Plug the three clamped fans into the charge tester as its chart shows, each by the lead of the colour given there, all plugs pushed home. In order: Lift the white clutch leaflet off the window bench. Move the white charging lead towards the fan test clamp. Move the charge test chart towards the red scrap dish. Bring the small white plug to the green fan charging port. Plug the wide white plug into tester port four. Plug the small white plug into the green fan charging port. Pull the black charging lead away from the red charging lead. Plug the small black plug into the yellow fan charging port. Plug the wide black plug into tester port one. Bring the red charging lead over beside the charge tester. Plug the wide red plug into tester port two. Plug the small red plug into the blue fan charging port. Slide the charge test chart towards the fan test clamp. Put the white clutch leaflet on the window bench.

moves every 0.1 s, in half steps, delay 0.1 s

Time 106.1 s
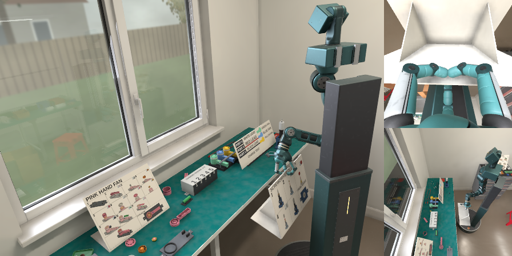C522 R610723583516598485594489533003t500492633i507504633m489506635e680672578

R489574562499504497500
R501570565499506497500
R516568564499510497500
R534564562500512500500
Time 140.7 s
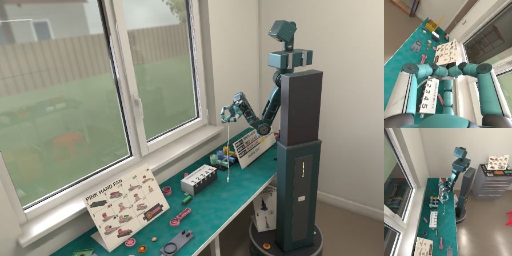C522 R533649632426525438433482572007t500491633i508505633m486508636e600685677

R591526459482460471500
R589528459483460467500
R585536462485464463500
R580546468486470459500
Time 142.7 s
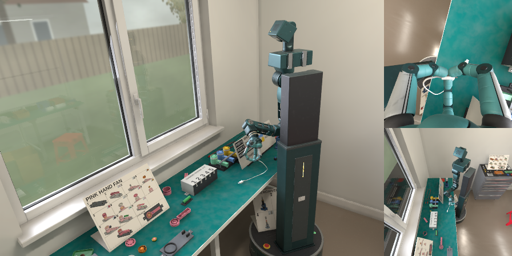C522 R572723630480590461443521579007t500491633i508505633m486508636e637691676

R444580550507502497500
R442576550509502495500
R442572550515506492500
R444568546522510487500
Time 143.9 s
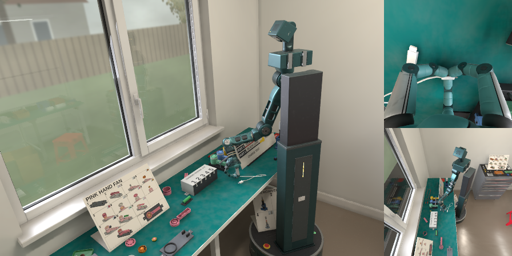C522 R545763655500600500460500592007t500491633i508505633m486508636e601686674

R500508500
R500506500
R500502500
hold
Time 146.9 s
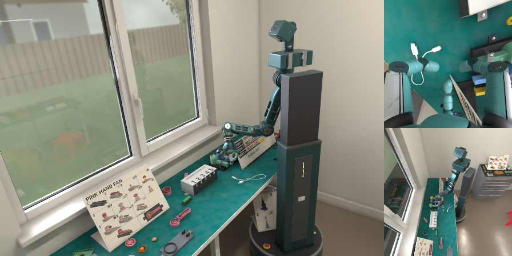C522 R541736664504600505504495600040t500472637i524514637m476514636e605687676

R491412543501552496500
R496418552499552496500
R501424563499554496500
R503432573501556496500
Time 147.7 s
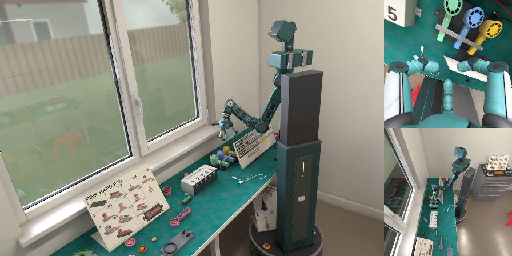C522 R542707690510599498573494568040t500472637i525514637m476514636e601685686

R550494599502564498500
R558500598504566499500
R567508591504564499500
R572512586504564501500
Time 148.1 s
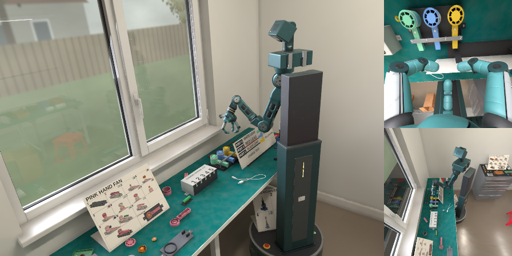C522 R554705714508599493598493519040t500472637i525514637m476514636e608687691

R581514579506564501500
R586514572506562499500
R589516564508560499500
R591516556508556499500
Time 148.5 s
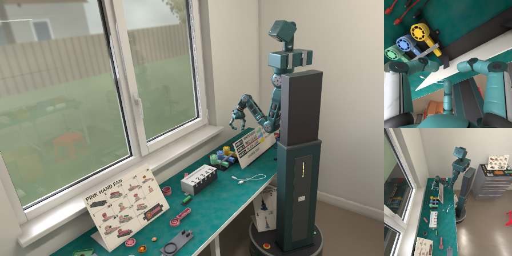C522 R572707731504600493596494471040t500472637i525514637m476514636e618689690

R588514546509552497500
R579512536507546497500
R557508523505532497500
R536506514504520499500
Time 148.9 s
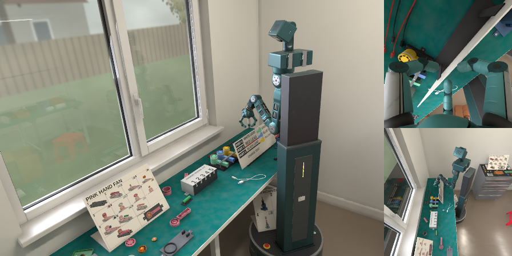C522 R590710740502600496579496438040t500472637i525514637m476514636e626690685

R517502507
hold
R498500500500500498500
hold
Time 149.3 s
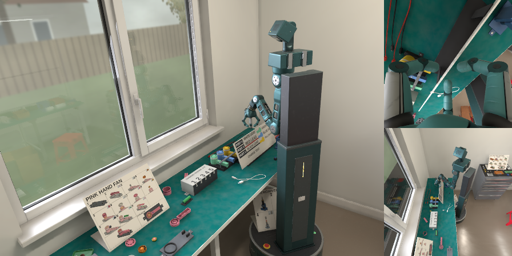C522 R593710742502600497575497434040t500472637i525514637m476514636e627691683

hold
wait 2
E493500
E474500
E445500
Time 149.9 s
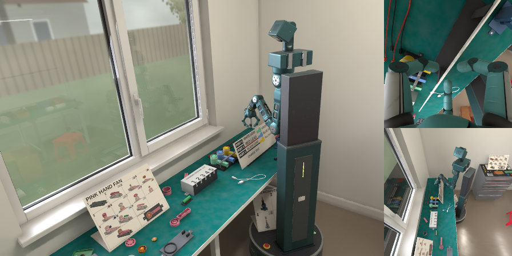C522 R593711742503600497575496433040t500472637i525514637m476514636e627691683

E413500
E384501
E362501
E348501
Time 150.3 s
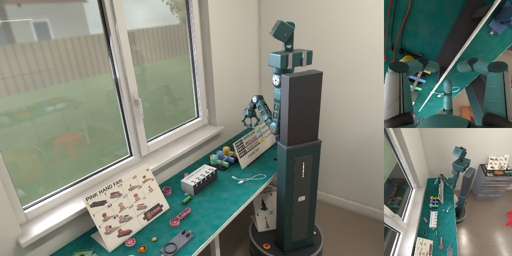C522 R593711742503600497575496433040t500472637i525514637m476514636e627691683

E345501
E351501
E366501
E391501
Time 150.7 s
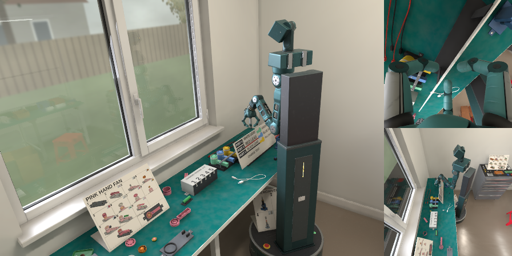C522 R593711742503600497575496433040t500472637i525514637m476514636e627691683

E423501
hold
hold
hold
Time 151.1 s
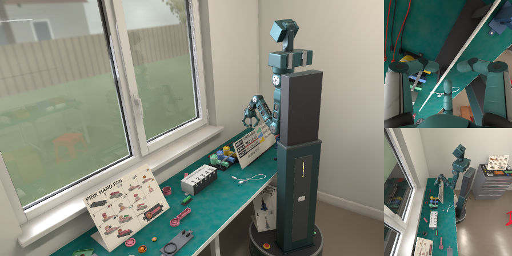C522 R593711742503600497575496433040t500472637i525514637m476514636e627691683

hold
hold
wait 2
R505510497
R510522495
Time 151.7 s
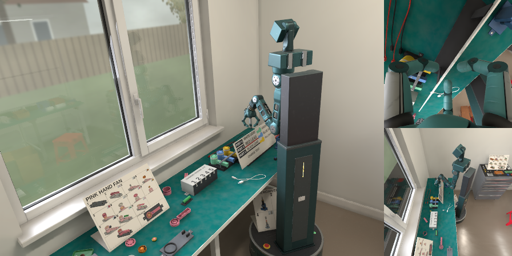C522 R593711742503600497575496433040t500472637i525514637m476514636e627691683

R513536492
R512544489502500501500t500505500i498499500m502499500
R512544489t500510500i493496500m507496500
R510540491t500513500i490494500m510494500
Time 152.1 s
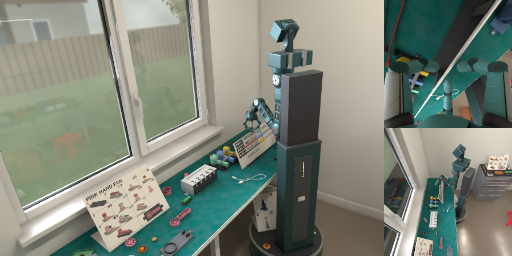C522 R595716740503600497575496433040t500472637i525514637m476514636e630691677

R506530494t500510500i489494500m510494500
R503518497t500498499i498499499m502499499
Rt500503496i493496495m507496495
R499502502t500508494i487493491m512493491
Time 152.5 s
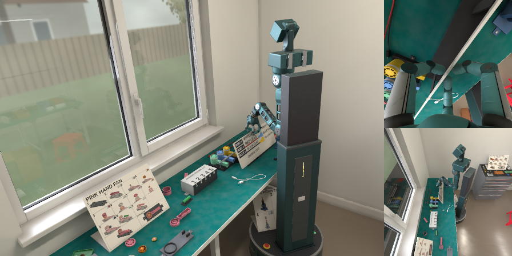C522 R597724739502600498574497433017t500485637i515509637m485509637e632691672

Rt500513493i483490488m516491489
Rt500507497i491495494m509495495
Rt500509495i491495494m508495495
Rt500509494
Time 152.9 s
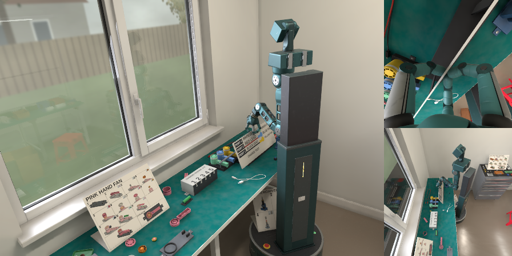C522 R597724739502600498574497433004t500486634i507504631m493504631e632691672

Rt500511493i490494493m509495494
Rt500512493m510494494
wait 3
R503502499
R506500494
R515496488
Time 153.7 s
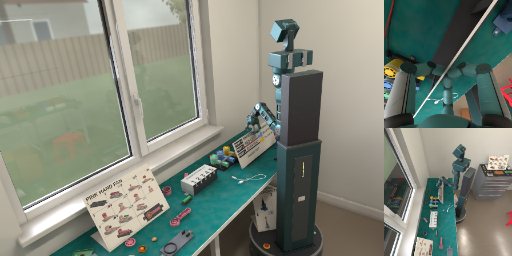C522 R597724738502600498575497433003t500487635i507504632m493504632e632691672

R521490482
R523486482500496500500
R521482488500494500500
R519474500498490499500
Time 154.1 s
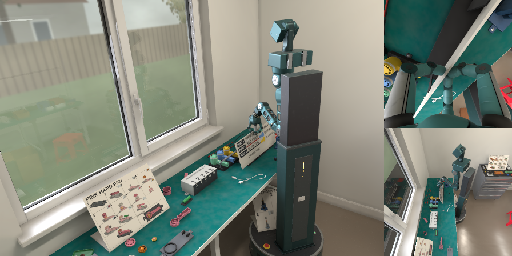C522 R601722735503600498575497434002t500487636i507504633m493504633e633691668

R517468512498488499500
R520464528501488498500t500514490i487493490m512493491
R525466538501486498500
R531470553498486499500
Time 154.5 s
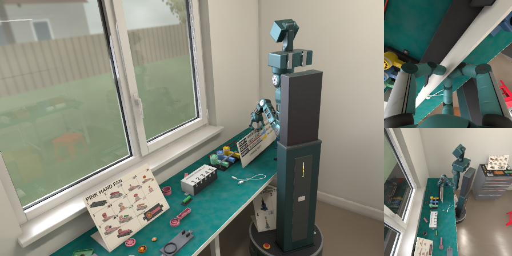C522 R604718736503600497579495440002t500487637i507504633m494504633e631691673

R533474564498488499500
R534482575499488497500t500514489m512493490
R532490579501488498500
R534492581500488500500
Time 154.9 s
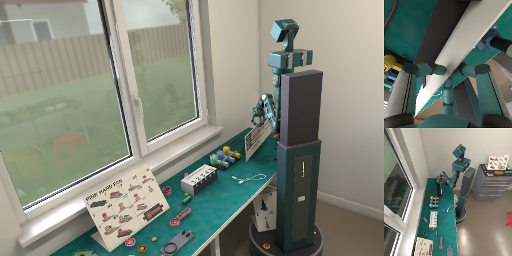C522 R612712751505600496586494449001t500488637i506504634m494503634e629690689

R534492579500488500500
R533496577501490498500
R530502574501494498500
R526508572501496498500
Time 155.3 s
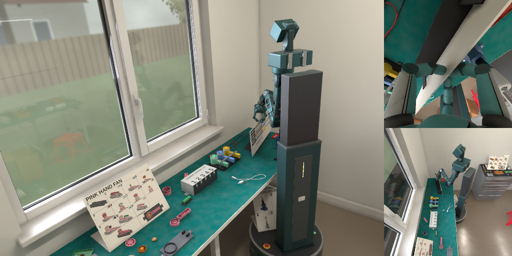C522 R619712768506600496590493456001t500488638i506504634m494503634e631686705

R523510569501496498500
R520512560501496498500
R517512548
R511516529m512493489
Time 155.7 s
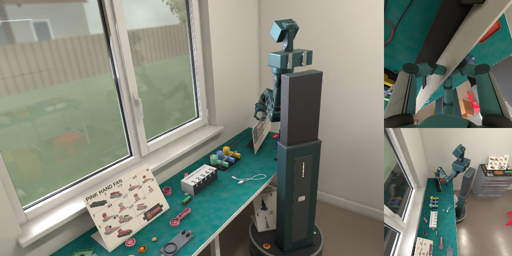C522 R624714782508600496591491459001t500488638i506504634m494503634e633680717

R504520514
R499522502
R496522499
R489520501
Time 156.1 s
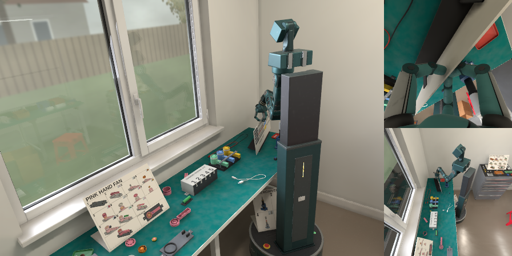C522 R626719788508600496591491459001t500488638i506504634m494503634e633679719

R484522503
R478524507
R477524507m512493490
R482524504
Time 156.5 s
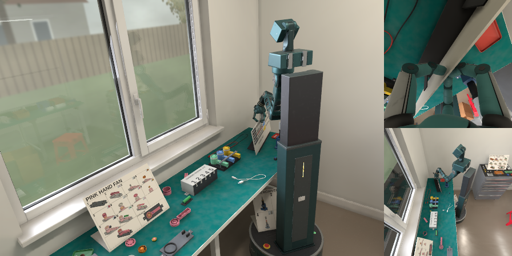C522 R623721789508600497591492459001t500488637i507504634m494504633e632678720

R490522499
hold
R504516493
hold
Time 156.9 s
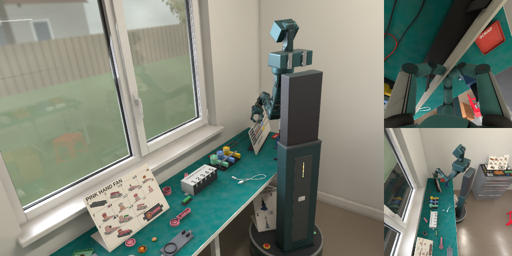C522 R619722791508600498591492459002t500487637i507504633m494504633e631678721

hold
R502518494
R498522495t500511493i490494493m509495493
R494522498t500504498i496498498m503498498
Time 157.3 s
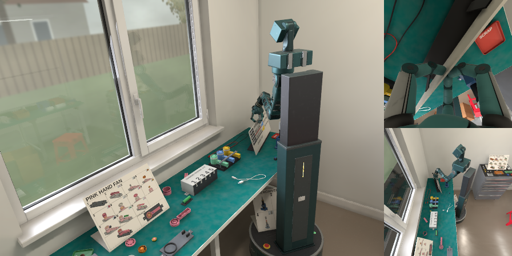C522 R619722791508600498591492459002t500487637i507504633m494504633e631678721

R494522498t500499500i500500501m500500501
R494520498t500499500i501501500m499501500
R494512498t500499500i502501500m498501500
Rt500498499i502501499m498501499
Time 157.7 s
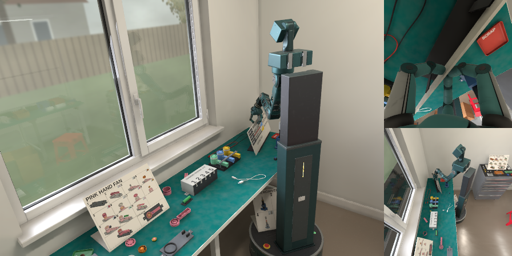C522 R617725792508600496591491459004t500485637i507504634m493504634e630678722

Rt500495499i506503500m494503500
Rt500488501i511507502m489507502
R500498500t500487500i514508502m485509503
R499494502t500492500i511507502
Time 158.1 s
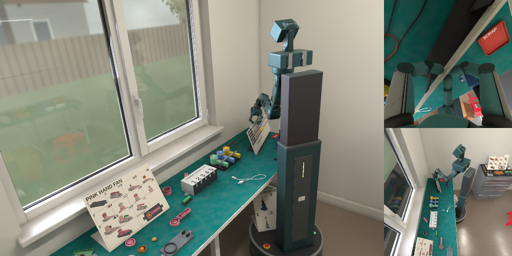C522 R617725791508600496591491459012t500482637i511506634m490506633e630678721

R497488503
R492476504m497502501
R488466504500498500500t500497500i498499501m502499501
R478458501498496499500t500503500i496498501m504498501
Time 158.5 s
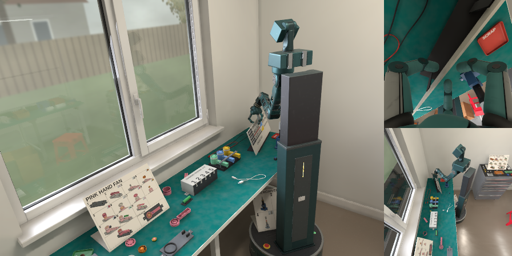C522 R616724792508600496591491459038t500472637i523513636m477514636e629677722

R468458495498492499500t500507499i496498500
R451466483497486497500t500507500i496497500m505497500
R434478469495480496500t500504500
R422488455493472496500t500503500
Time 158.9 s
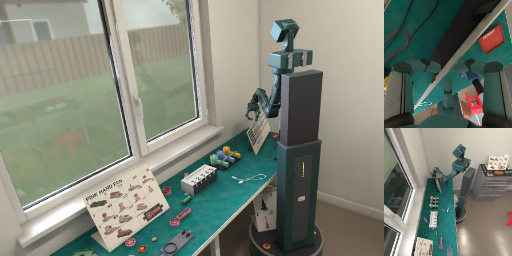C522 R611715791509600496593490464031t500476636i520512637m480512637e626675725

R416496444491466495500t500501498i496498497m504498497
R414502435492464493500t500501500i499500500m500500499
R418506430494464494500t500501500m499500500
R423510423495464496500
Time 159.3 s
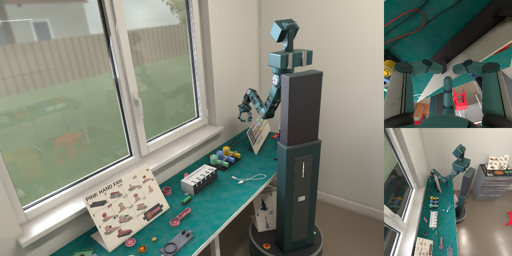C522 R592713779515599493598484489023t500479636i516509635m484509635e617676722

R426514418497462497500
R433522410496462499500
R439526405496462499500
R447532402497462501500
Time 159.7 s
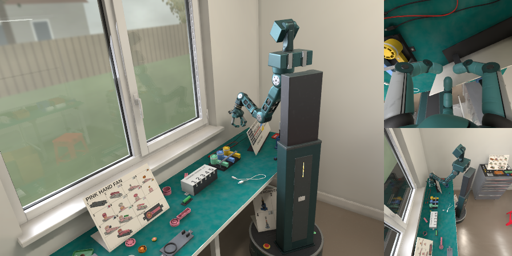C522 R576716761520598496597481517024t500480636i517510637m483510636e610680713

R454536400501462504500
R465538399500464506500
R472540397500466506500
R478540397501466509500
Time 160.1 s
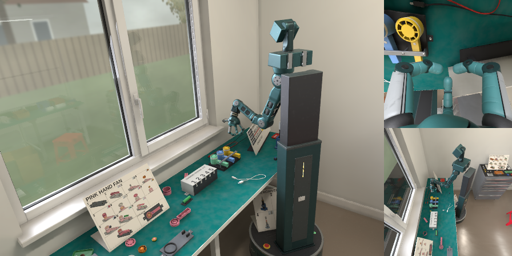C522 R566722742519598501589482541024t500480636i517510637m483510636e611685699

R484540397501466511500
R489540397501468511500
R493538396502468511500
R497536398502468513500
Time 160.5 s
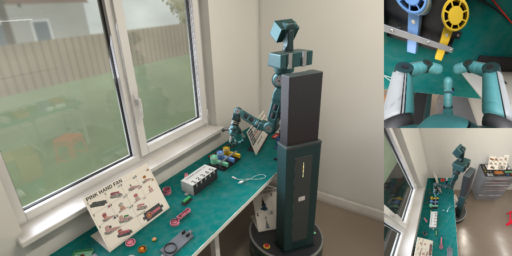C522 R561732717511599507575487565024t500480636i517510637m483510636e618690685

R499534398500468513500
R499532398500466513500
R499532398501466511500
R498530400499466510500
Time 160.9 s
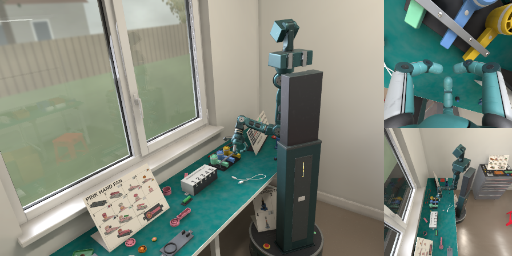C522 R560740695500599510557492581024t500480636i517510637m483510636e630691676

R496528399499464508500
R492528398500464506500
R491526402500464506500
R492524411501468504500
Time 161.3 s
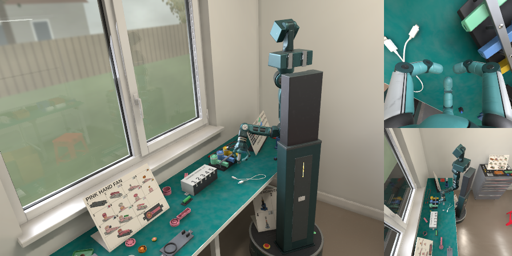C522 R559746673491599510534493594024t500480636i517510637m483510636e635691675

R493520426501472503500
R495512447501480503500
R496506467499488502500
R499504485
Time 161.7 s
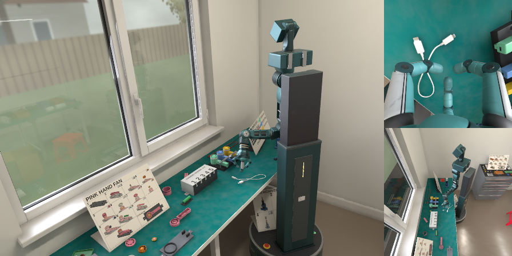C522 R558750656487599510514492599024t500480636i517510637m483510636e633691676

hold
R500500500
hold
hold
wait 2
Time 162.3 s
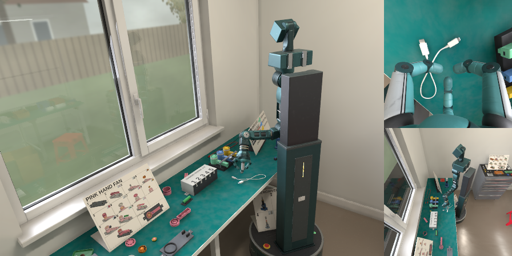C522 R557751654486599509512493599024t500480636i517510637m483510636e633691676

R488510498504500506500i499500500
R477524494509498511500t500503498i495497497m504498497
R463536490515498518500t500502500i498499500m502499500
R457542490518498521500t500502499i497498498m503498498
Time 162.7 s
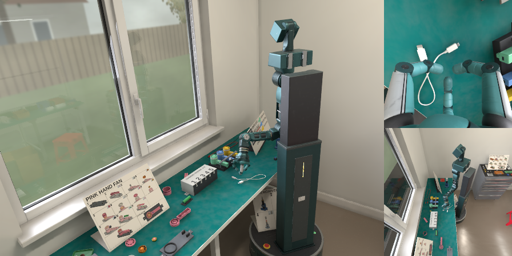C522 R554754654481597514512489599020t500481635i515509635m484509635e632691676

R465542492513498517500t500505498i493496496m507496496
R479536495507498511500t500499500i500500501m500500501
R491526497t500503499i496497498m504498498
R496518499503500505500t500500502i501501503m498501503
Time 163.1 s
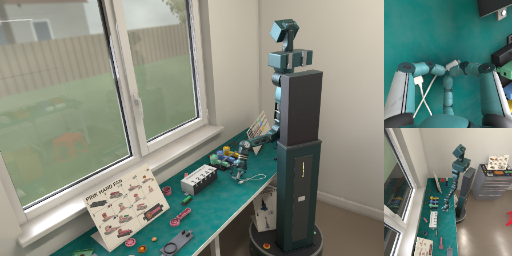C522 R547763652470593522513481597013t500483635i511507634m488507634e628691675

R499510502504500508500t500503502i498499502m502499502
R501504503509500511500t500503502i498499503
R502502501513500517500t500504501i498499501m503498501
R502502501514500520500t500502499i498499499m502499499
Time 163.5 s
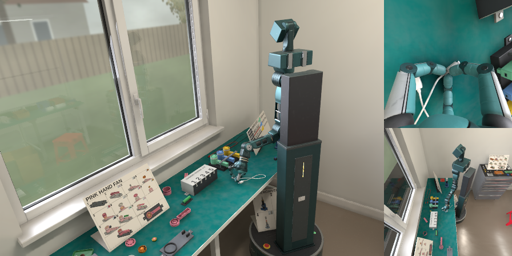C522 R546764653464589526514477596009t500487636i510506636m489507636e629691675

R502502501510500514500t500505496i493496494m508496494
R497504501504500508500t500509493i487493490m512493490
Rt500508495i490494493m511494493
hold
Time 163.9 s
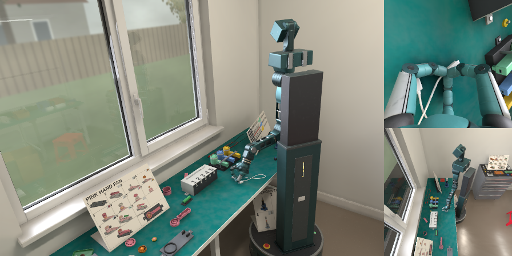C522 R546764653456584532516473595002t500489635i505503633m491505634e632691676

Rt500509494i490494493m513493491
Rt500510493i489494492m514492490
Rt500511492i489494491m514492489
hold
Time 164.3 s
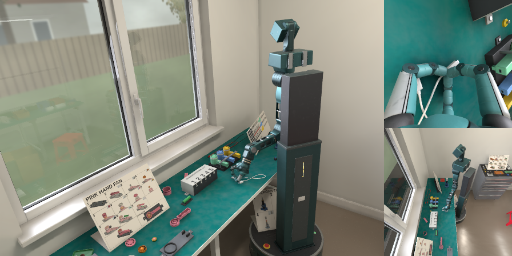C522 R546764653456584532516473595001t500489636i505503634m491505635e632691676

Rm515491488
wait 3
R497500501
R497490501
R497476501t500510493i490494492m513492490
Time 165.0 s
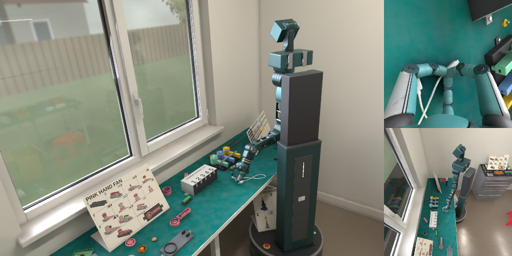C522 R546764653456584532516473595001t500490636i505503634m491505636e632691676

R500460500t500508495i492496495m511494493
R502458501m511494492
R502468501
R500482500t500509494i492495494
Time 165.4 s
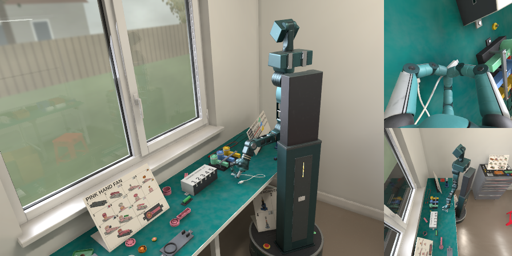C522 R546756653456584531516473595001t500490637i505503635m491505636e634691677

hold
R498498499502500501500
hold
hold
